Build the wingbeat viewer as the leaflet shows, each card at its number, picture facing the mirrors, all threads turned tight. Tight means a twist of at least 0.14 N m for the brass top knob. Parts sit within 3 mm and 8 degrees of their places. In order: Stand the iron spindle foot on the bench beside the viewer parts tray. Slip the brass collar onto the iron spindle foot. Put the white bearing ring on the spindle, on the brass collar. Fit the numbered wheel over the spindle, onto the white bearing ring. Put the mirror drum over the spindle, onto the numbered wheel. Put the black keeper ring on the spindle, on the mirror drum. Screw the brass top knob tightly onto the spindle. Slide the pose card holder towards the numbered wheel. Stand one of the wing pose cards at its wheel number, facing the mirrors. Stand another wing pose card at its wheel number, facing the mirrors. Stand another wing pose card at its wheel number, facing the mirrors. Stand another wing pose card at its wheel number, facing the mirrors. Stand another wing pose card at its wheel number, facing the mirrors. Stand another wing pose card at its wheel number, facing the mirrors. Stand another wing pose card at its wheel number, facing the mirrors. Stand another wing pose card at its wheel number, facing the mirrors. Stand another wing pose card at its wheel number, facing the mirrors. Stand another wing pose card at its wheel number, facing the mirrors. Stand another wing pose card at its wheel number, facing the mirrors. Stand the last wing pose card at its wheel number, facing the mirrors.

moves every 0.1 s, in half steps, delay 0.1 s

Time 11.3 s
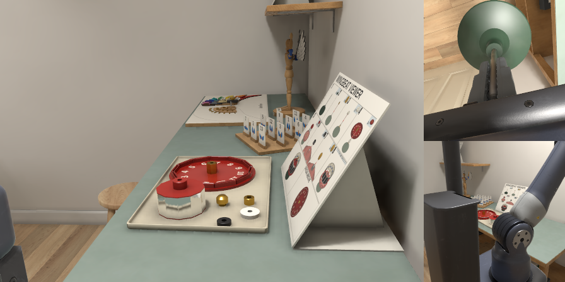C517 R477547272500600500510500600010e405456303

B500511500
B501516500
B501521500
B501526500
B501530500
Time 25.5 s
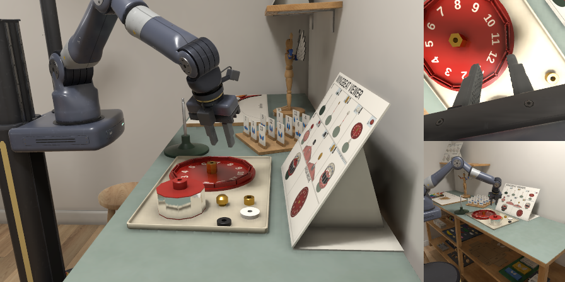C517 R507572484520591535586501449036e442481518

R522516443503538494500
R524518442505538493500
R522516443505536493500
R521514446503534494500
R516510458502528495500
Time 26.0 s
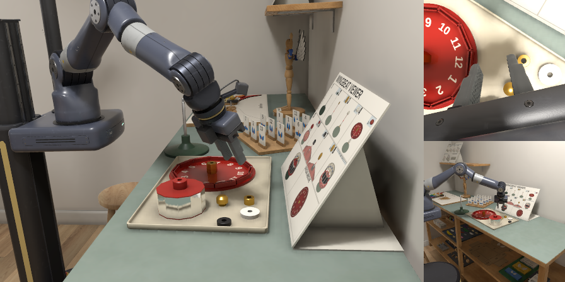C517 R514578467538588529560500420036e442494508

R510508472501520497500
R504502486501510497500
hold
hold
R498498501
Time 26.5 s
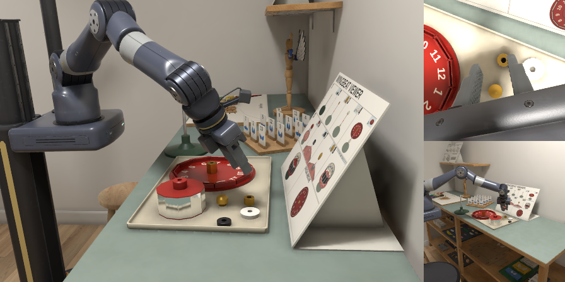C517 R516579461544586525550500413036e441496507

B501500500
B507504497
B517509492
B521511490
R505500504 B515507493
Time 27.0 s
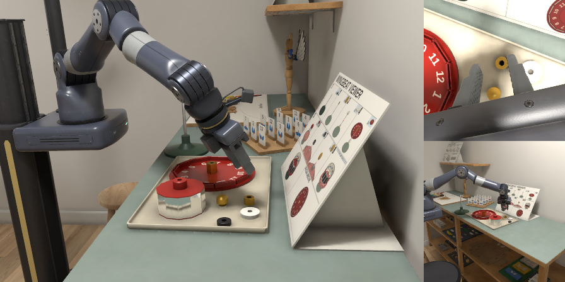C517 R520579461544586524548500412036e446496508

hold
hold
hold
hold
hold
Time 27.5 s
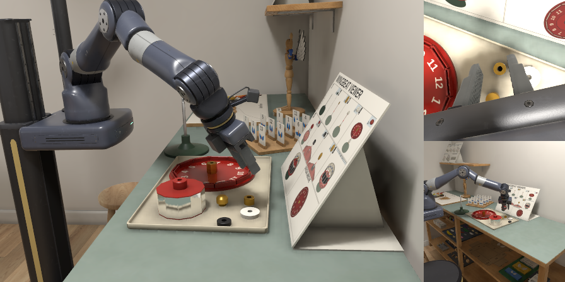C517 R521579461544586524548500412036e447496508

hold
R498502501
R499520503
R497540504
R497562504
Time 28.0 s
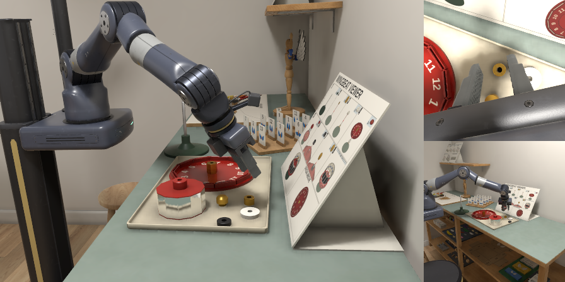C517 R521583461544586524548500412036e448497508

R497572504
R499562503
R498544501
R498524501
hold
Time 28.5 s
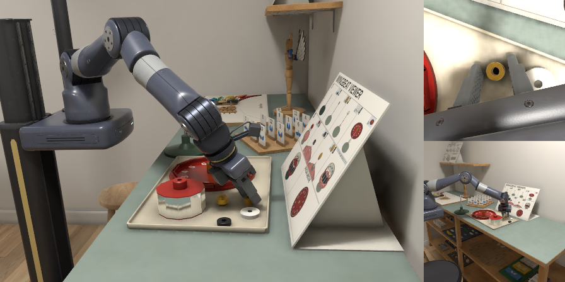C517 R521598461544586524548500412036e449507506

hold
R498496501500500500464
hold
hold
hold
hold
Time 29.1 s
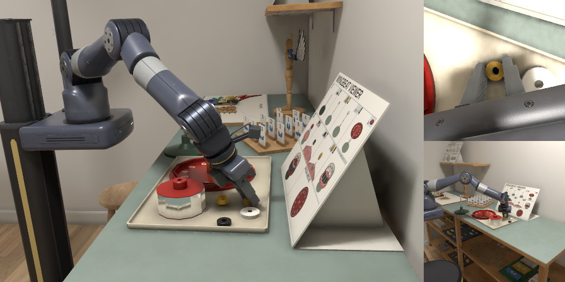C517 R521598461544586524548500412023e449508506

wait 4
R499498503
R498498505
hold
hold
hold
R497478506
R493460516500498500500
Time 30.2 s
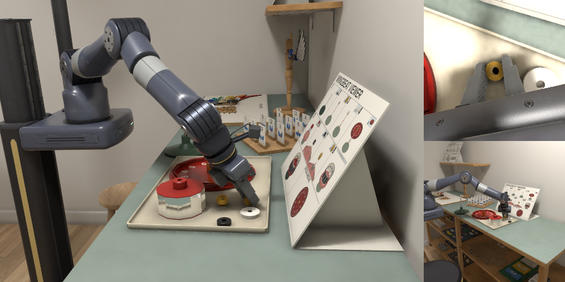C517 R521598461544586524548500412023e449507506

R479454544500492500500
R466460574500486500500
R460460589500484500500
R460462592500482500500
R459462594500482500500
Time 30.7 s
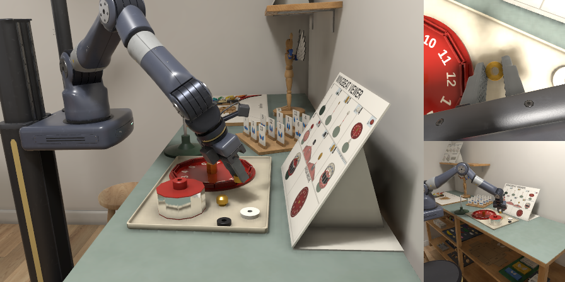C517 R514587478542586528556500417023e446484515

R457460595500482500500
R458460592501484502500
R460460592501484502500
R459462594503482501500
R458462592502482499500
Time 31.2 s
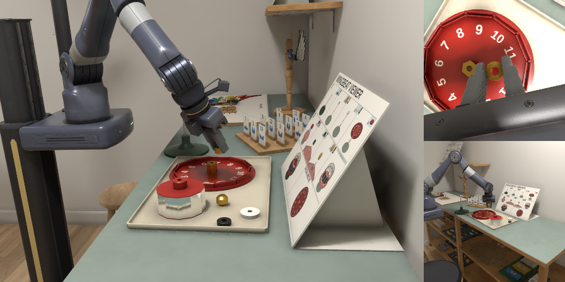C517 R504578500537587533567499426023e441468525

R460462592500482500500
R460462592500482500500
R458462592501482502500
R460462592501484502500
R458460592500484500500
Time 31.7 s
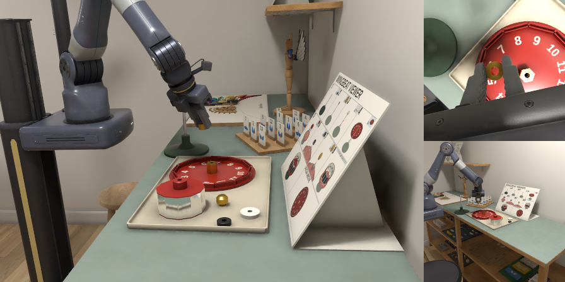C517 R493568525531587539578499438023e433454540

R460462592502484499500
R459462590503482501500
R459462590501482502500
R459464587500484500500
R464466582502486499500
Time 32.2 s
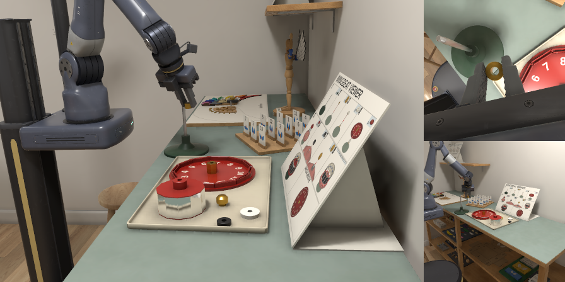C517 R480557552524587543588500452023e419442560

R472472564503488501500
R481482543501492502500
R490492519500496500500
R496496505
hold
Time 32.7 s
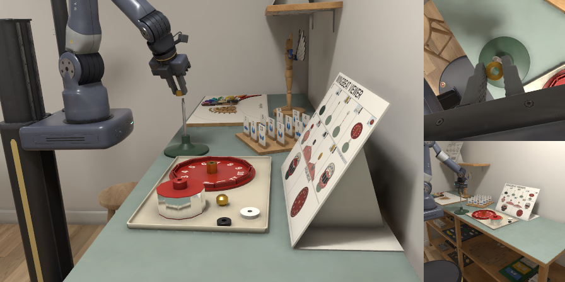C517 R475552565521587545591500459023e412440567

hold
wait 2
R502500499
hold
R501500497
hold
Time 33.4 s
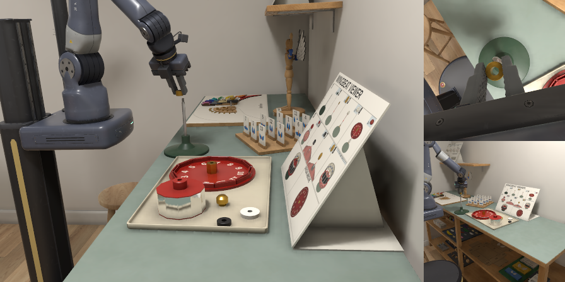C517 R475552565521587545591500459023e413440566

hold
hold
R499500503
R501502506
R505504509
R505504509
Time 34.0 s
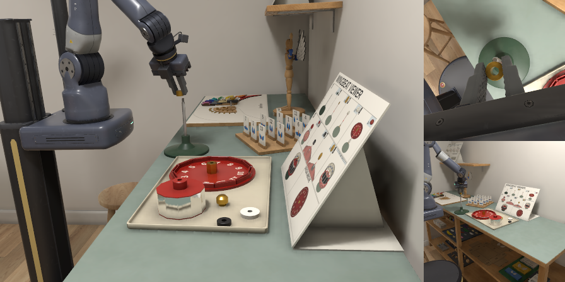C517 R475553566521587545591500459023e413440566

R503504510
R502504508
R503504510
R503504510
R503506505
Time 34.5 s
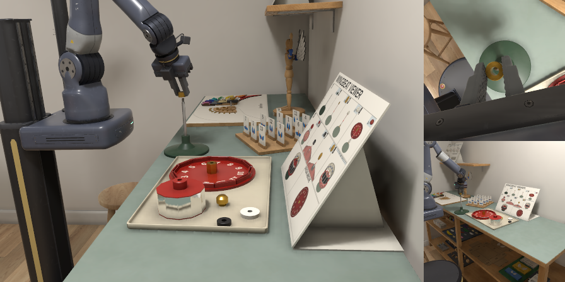C517 R476554568521587545591500459023e414440567

R500508500
R499510498
R500512500
R500512500
R497510499
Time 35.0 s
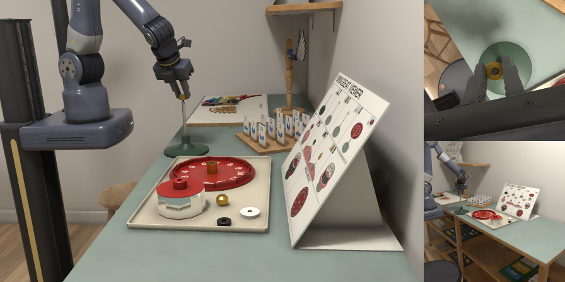C517 R477556569521587545591500459023e416441566

R497510499
R500510500
R500506500
hold
hold
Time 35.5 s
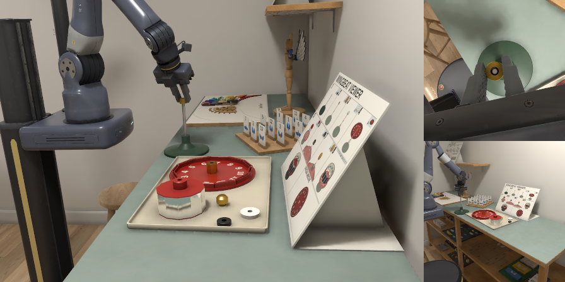C517 R477559569520587545591500459023e419441565

R500522500
R500546500
R500562500
R500568500
R500570500
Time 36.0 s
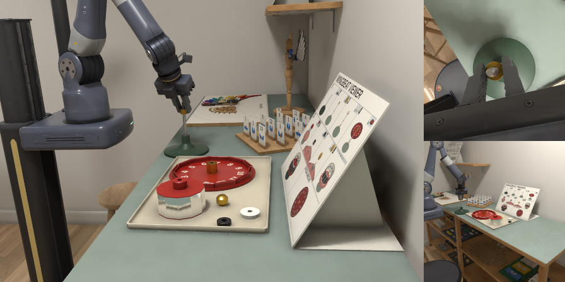C517 R477571569520587545591500459023e430446559

R500570500
R500560500
R500548500500500500513
R500526500
hold
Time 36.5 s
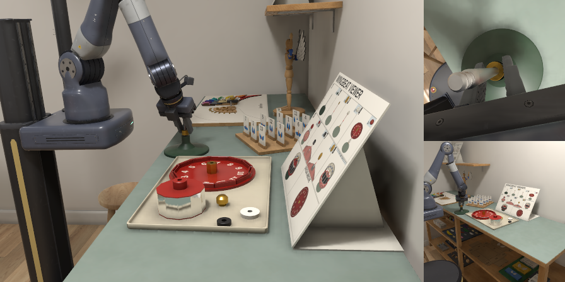C517 R477586569520587546591500459029e442453553

hold
hold
hold
hold
R494480490
R491460475
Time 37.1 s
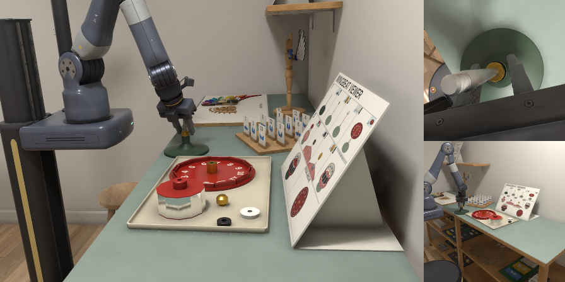C517 R477585569520587546591500459036e443454553

R490444458500502500500
R493436439500506500500
R505450419500514500500
R520472406500520500518
R533494399500524500500
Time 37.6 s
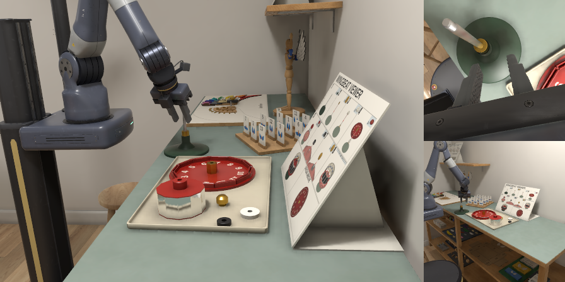C517 R477572553524587544588500453036e429447552

R540510400500526500500
R543518400500526500500
R543518400500526500500
R542518403500526500500
R541518401498528501500
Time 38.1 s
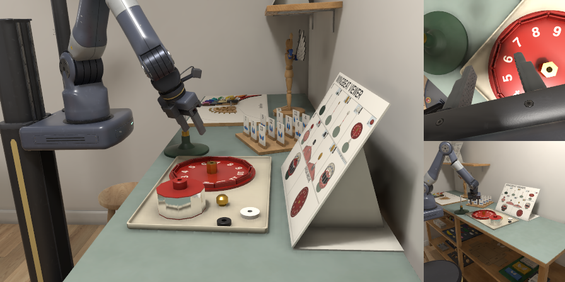C517 R488575525533586538574500433054e433454539

R542518403497526499500
R541518401499526498500
R541518401499528498500
R541516401497528499500
R541516401498526501500
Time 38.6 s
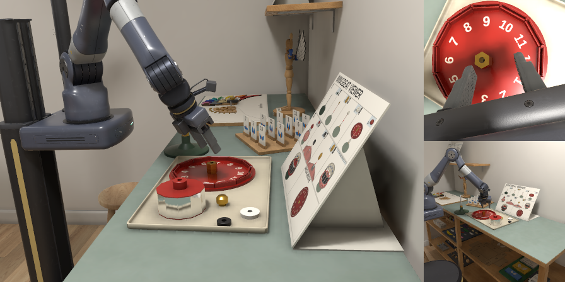C517 R499580498542586528555500417054e438465526

R542516403500526500500
R540518404499526498500
R541518401499528498500
R540516400499528498500
R541516401497528499500
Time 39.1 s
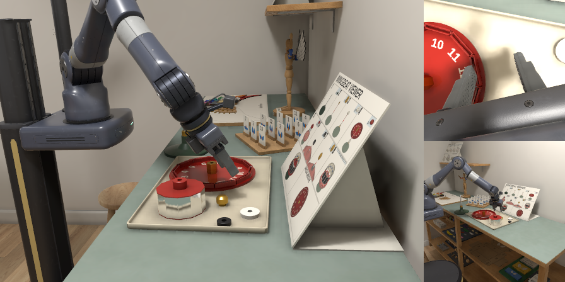C517 R511585471547586517533501406054e442480515

R540516404498526501500
R537516410500524500500
R527512430499520498500
R519506453497514499500
R511500478
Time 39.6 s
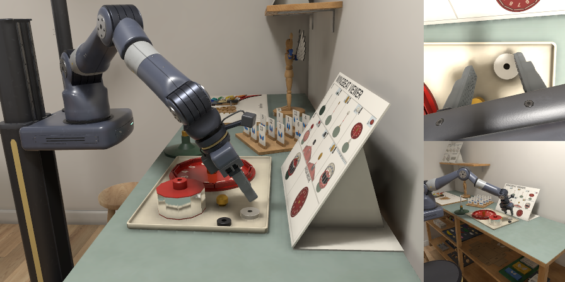C517 R520589447550587506512500401054e446501505

R502500495499502498500
hold
hold
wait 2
R500496504
hold
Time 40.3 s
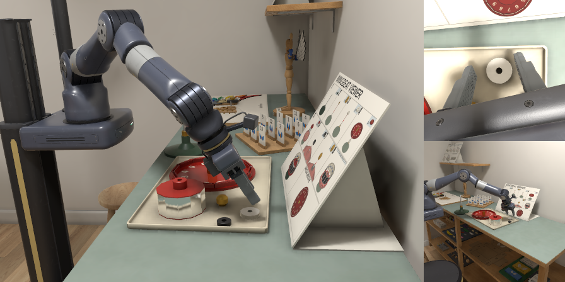C517 R521589446550586505511500401054e446502505

hold
hold
R496518500
R493536499
R496544500
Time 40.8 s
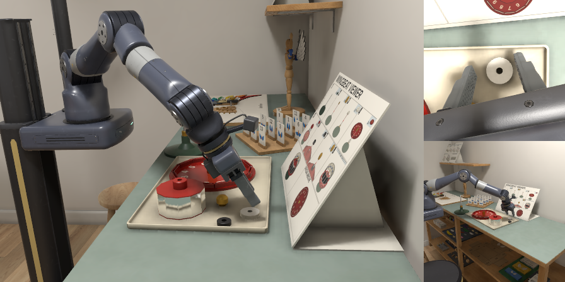C517 R521592447550586505511500401054e446503505

R498536501
R499522503
R498506501
hold
R498498501500500500460
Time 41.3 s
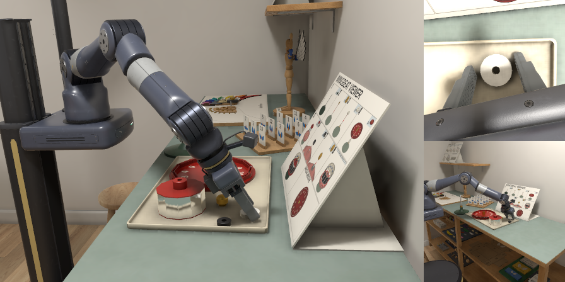C517 R520599446550586505511500401054e447508504

R499498503500500500460
R499498503500500500460
R499498503500500500460
R498498501500500500490
R498498501500500500490
R498498501500500500490
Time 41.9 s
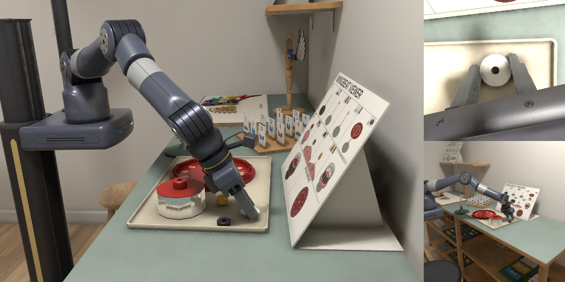C517 R520599446550586505511500401040e447508504

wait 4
R498478508500498500500
R493458520500494500500
R481450552500486500500
R471458583500476500500
R466458602500470500500
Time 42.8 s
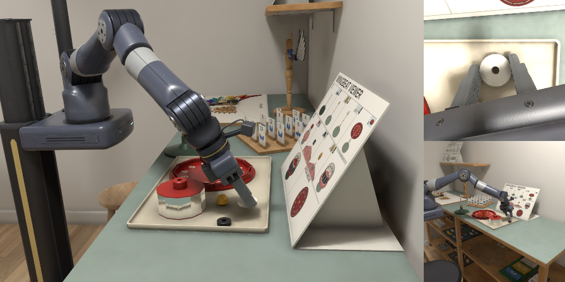C517 R519592451550586508516500401040e446499506

R465460605500468500500
R464460603500468500500
R463460606501468502500
R462460604501468502500
R462458604501466502500
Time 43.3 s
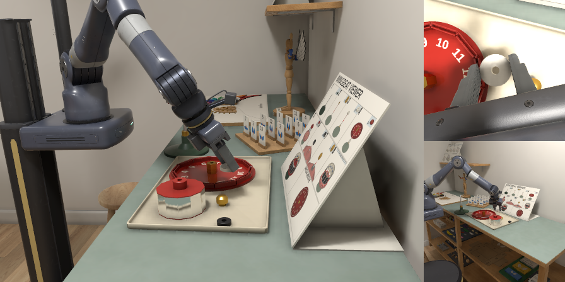C517 R508581481545587522545499411040e441473520

R464458603502466499500
R465460605502468499500
R464462603501470502500
R462460604501468502500
R461460602500468500500
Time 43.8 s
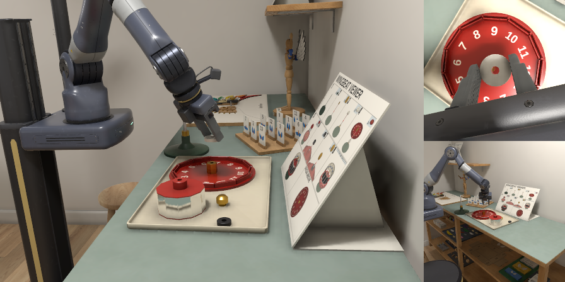C517 R500571506538587533567499426040e437461531

R463460601500468500500
R463460601501468502500
R462460599503468501500
R464460598502468499500
R464460598500468500500
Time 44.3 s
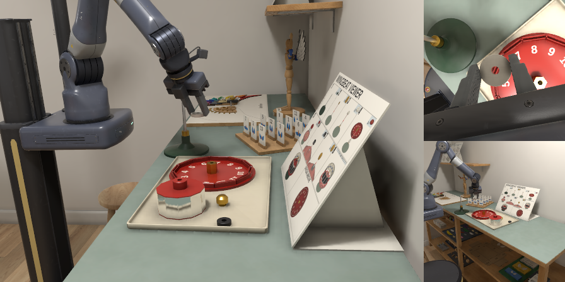C517 R488560536525587543587500451040e428447550

R462460599501468502500
R462460599501470502500
R464464596500470500500
R467472588502472499500
R476498559503482501500
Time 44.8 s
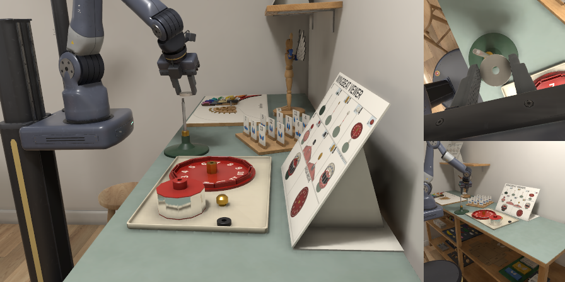C517 R479551561513587548597500475040e419441563

R489522529503492501500
R498520508500496500500
R500508500
R499500498500500500500
hold
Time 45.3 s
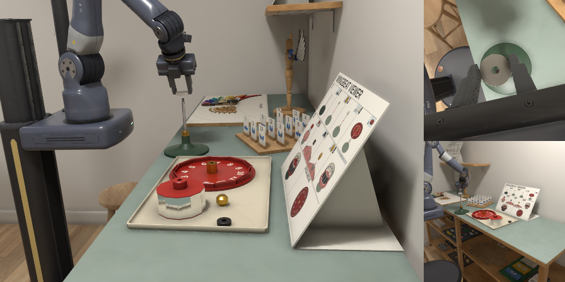C517 R476553569508587549599500485040e418441565

hold
R501504497
R501508497
R501510497
R501510497
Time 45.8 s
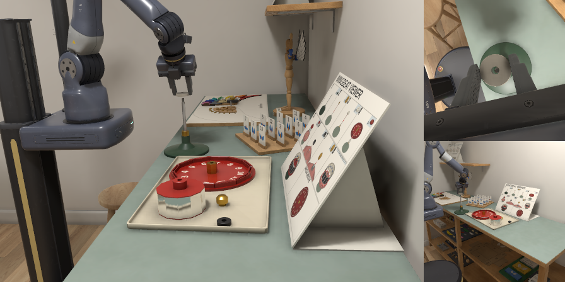C517 R476553569508587549599500485040e419441565

R499512498
R500512500
R500512500
R499510498
R497510499
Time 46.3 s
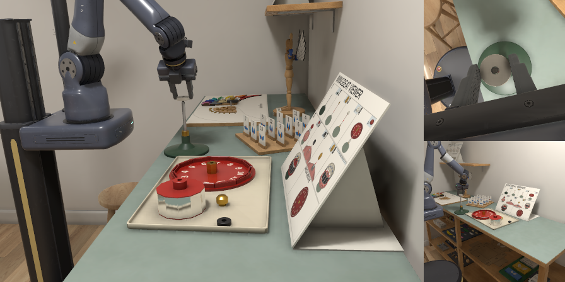C517 R477557569508587549599500485040e422442563

R498510501
R500510500
hold
hold
hold
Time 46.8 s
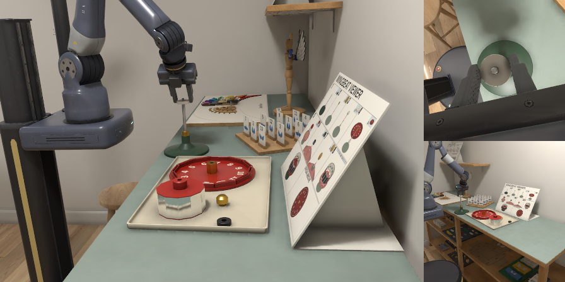C517 R476559569508587549599500485040e424443562

hold
hold
R501498497
R500500496
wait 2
R501518497
R501536497
R501552497
